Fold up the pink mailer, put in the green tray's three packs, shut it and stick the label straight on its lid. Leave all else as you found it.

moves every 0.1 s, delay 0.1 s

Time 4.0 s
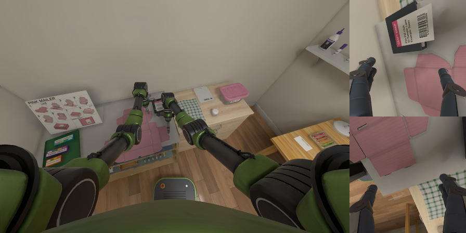C558 R491707361500600499500501600126t500425646i512574647m488574647e530626303 L447696402500588548500548412126t500575645i512426647m488426647e450633305 E500557

B491558556
B491556555
B492552551
B493545545
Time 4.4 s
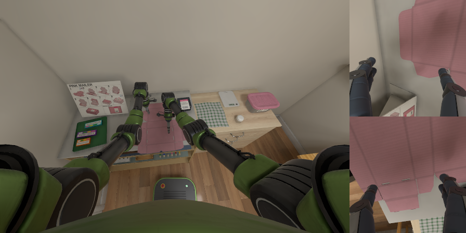C557 R493707361500600500500500600126t500425646i512574647m488574647e534626303 L449696402501588548500548412126t500575645i512426647m488426647e455633305 E500557

B495536536
B497524525
L504498499 B499512513
hold
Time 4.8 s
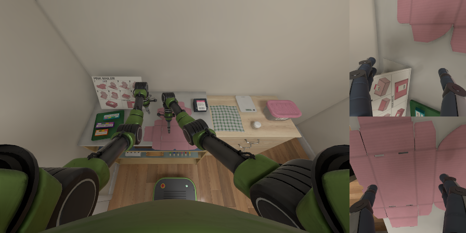C557 R494707362501600500500500600126t500425646i512574647m488574647e533626304 L450696402501588548500548412126t500575645i512426647m488426647e453633305 E500557

hold
hold
hold
hold
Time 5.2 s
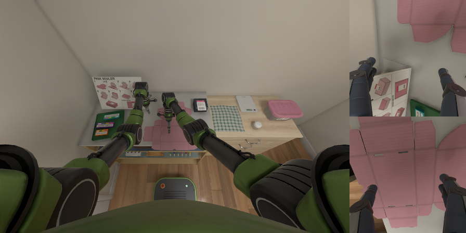C557 R492707362500600500500500600126t500425646i512574647m488574647e527626304 L448696402500588548500548412126t500575645i512426647m488426647e447633304 E500557

hold
hold
hold
hold
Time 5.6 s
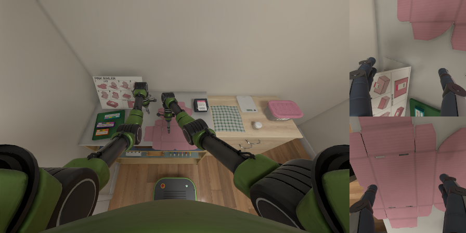C557 R493707362500600500500500600126t500425646i512574647m488574647e529626304 L449696402500588548500548412126t500575645i512426647m488426647e450633304 E500557

hold
hold
hold
R506501502503507499500t500506500i500494500m500494500 L505505488501500500500t500494500i500506500m500506500
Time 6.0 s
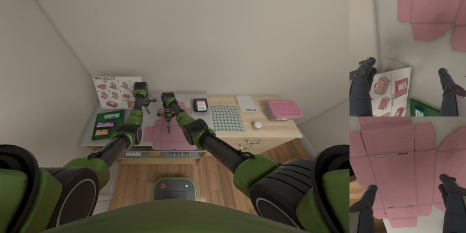C557 R492707362500600500500500600126t500425646i512574647m488574647e528626304 L448696402500588548500548412126t500575645i512426647m488426647e448633304 E500557

R511504506505514498500t500512500i500488500m500488500 L510511478502499500500t500488500i500512500m500512500
R517506508506520498500t500511500i500489500m500489500 L515515468t500488500i500512500m500512500
R518506508506522498500t500511499i500490499m500490499 L515514466502499501500t500489500i500511500m500511500
R519506507506523498500t500511499i500489499m500489499 L514513464502499501500t500489500i500511500m500511500
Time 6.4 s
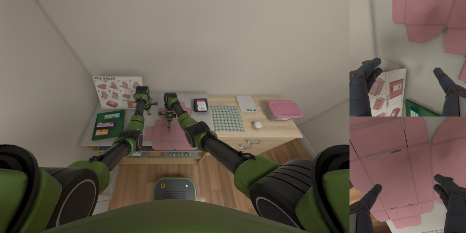C557 R496708364503600504516495599108t500437646i512562647m488562647e531629302 L452700395500587549501549413107t500563646i512438647m488438647e450639298 E500557

R518505507506523498500t500511500i500489500m500489500 L513512464502499500500t500489500i500511500m500511500
R517504505505522499500t500512500i500488500m500488500 L512510463502499500500t500489500i500511500m500511500
R517503504505522499500t500513496i500487496m500487496 L511509463502499500500t500489498i500511497m500511497
R517502503504523499500t500512492i500488492m500488492 L511507462502499500500t500489494i500511493m500511493
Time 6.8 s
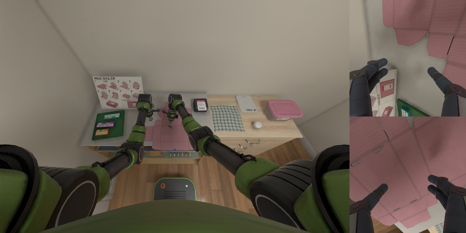C557 R502710367507599509541489590079t500451645i512548646m488548646e535634299 L456704384499586551502551414081t500550646i512452647m488452647e451647285 E500557

R517501501504523499500t500513485i500487485m500487485 L511505462502499500500t500488488i500512487m500512487
R517501500503523500500t500512488i500489488m500489488 L512503462502499500500t500488486i500512487m500512487
R516500498503523501500t500503498i500500499m500500499 L513502462502499500500t500489490i500510491m500510491
R516500497502523502500t500506498i500497499m500497499 L515501462t500497499i500502499m500502499
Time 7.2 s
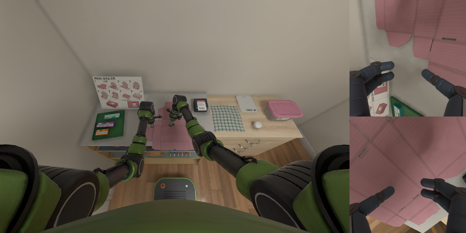C557 R507711368510599511564485576046t500467631i512531632m488531632e540639295 L459706371498585553503553415049t500534633i512468633m488468633e451653272 E500557

R515499496501523502500t500503498i500497498m500497498 L516501463501499500500t500500498i500500499m500500499
R515498496501523502500t500502496i500497496m500497496 L518500464501499500500t500499498i500502499m500502499
R514497495500523502500t500501498i500498498m500498498 L519500465i500502498m500502498
R513497493500523503500i500499499m500499499 L520499466501499499500t500499499i500503499m500503499
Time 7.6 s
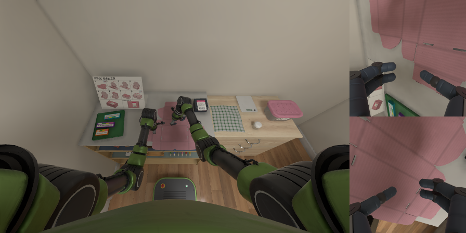C557 R512711367511599509582486556042t500470630i512529631m488529631e544643290 L465706359497584554503554416043t500531630i512471631m488471631e451656260 E500557

R512496492499523504500 L522499467500499499500t500499500i500501500m500501500
R511496491499523504500i500499500m500499500 L523498468t500499500
R511494491499522505500 L524499468499499499500
R510494490499522505500 L525499469
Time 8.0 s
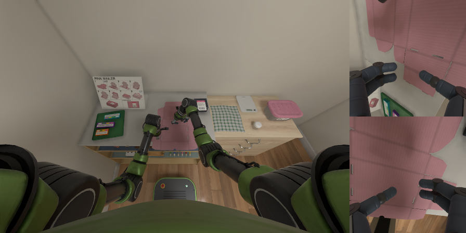C557 R516710365509599506594490531041t500471629i512529631m488529631e548647284 L472706349497584555505555416041t500530630i512472631m488472631e451658251 E500557

R509493489498522506500 L525500470499499499500
R508492489497522506500 L526500470499499500500
R506492489497521506500 L526500471499499500500
R505494492498515504500 L526501470498499500500
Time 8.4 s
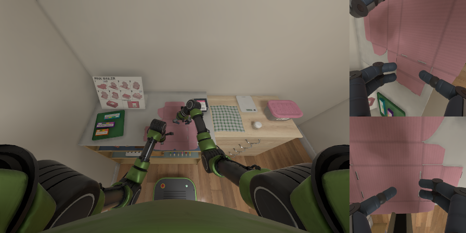C557 R519707362503600501600497506040t500471629i512528631m488528631e551650278 L481706339497584554506554416040t500530630i512472631m488472631e450658244 E500557

L526501470
L524501469498499500500
L523501468498499500500
L521500468498499500500
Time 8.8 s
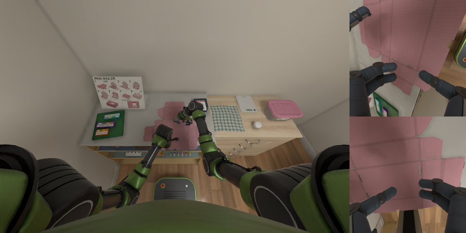C557 R520706360500600500600500496040t500471629i512528631m488528631e553652275 L489706329496585552507552415040t500530630i512472631m488472631e448658240 E500557

L519500468498500500500
L513500476498500500500
hold
hold
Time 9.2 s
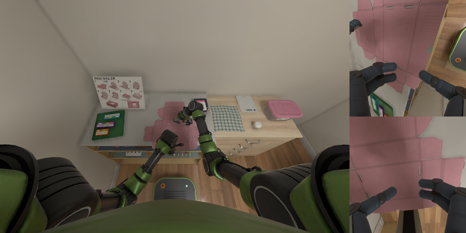C557 R520706360500600500600500496040t500471629i512528631m488528631e553652275 L495706319495586550507551414040t500530630i512472631m488472631e446658237 E500557

hold
hold
R497519499500500499500 L499510499501499500500
R494538498500500498500 L499521498502498500500
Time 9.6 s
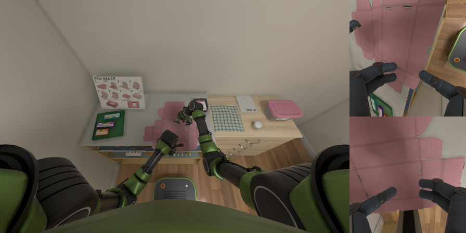C557 R520707360500600500600500497040t500471629i512528631m488528631e553652275 L495707319495587550508550414040t500530630i512472631m488472631e445658237 E500557

R492553497500500497500 L498530497503498500500
R492554497501500497500 L498532497503497500500
R494546498 L498532497503497500500
R497535498 L498530498503497500500
